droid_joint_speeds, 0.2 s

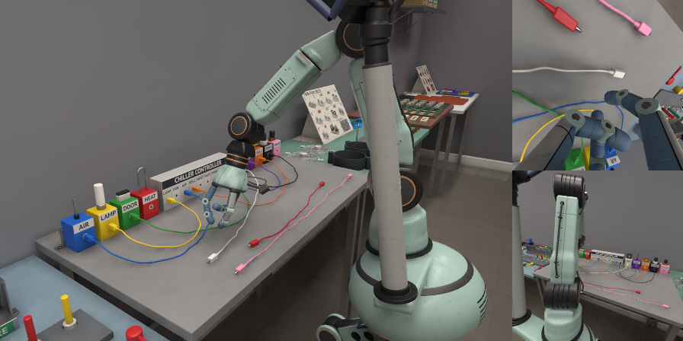R joints -26 3 125 32 33 -84, 323 263 893, 5 42 -90, 9 90 43, 29, tips 0 29 103, 17 9 147, -17 9 146. Torso joints 149. Base. Camera -253 933 1354, 53 -77 -34, -82 -57 1

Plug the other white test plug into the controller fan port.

[-0.43, 0.20, -0.13, -0.16, -0.03, 0.02, 0.80, 0.000, 0.000, 0.000, 0.000, 0.000, 0.000, 0.000, 0.000, 0.000, 0.000, 0.000, 0.000, 0.00]
